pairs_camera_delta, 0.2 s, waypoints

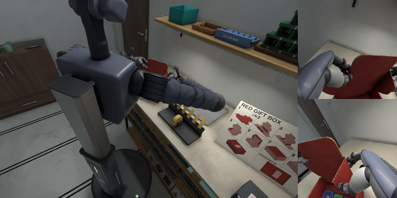R 134 -171 1152, -75 11 65, 49 -57 66, 51, tips 15 13 125, 24 79 126, 6 79 125, -10 40 66, -21 39 60. L -13 -274 1207, 71 69 12, -46 59 -66, 0, tips 15 -40 124, 22 -53 125, 6 -52 124, -10 -43 56, -22 -41 51. Base. Camera 807, 2 -74 -67

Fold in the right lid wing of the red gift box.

R: position x=-8 y=-2 z=+6 rotation rx=+0.0 ry=+0.1 rz=+0.1 grip=-23 thumb thumb_x=+1 thumb_y=+12 thumb_z=+0 index index_x=+0 index_y=-12 index_z=+0 middle middle_x=+0 middle_y=-12 middle_z=+0 ring ring_x=+0 ring_y=+0 ring_z=+0 little little_x=+0 little_y=+0 little_z=+0 | L: position x=+0 y=+3 z=+2 rotation rx=-0.2 ry=-0.2 rz=+0.2 thumb thumb_x=+0 thumb_y=-30 thumb_z=-15 index index_x=-2 index_y=+15 index_z=-7 middle middle_x=-2 middle_y=+19 middle_z=-12 ring ring_x=+0 ring_y=+0 ring_z=+0 little little_x=+0 little_y=+0 little_z=+0 | base forward=+0 left=+0 turn_left=+0.0
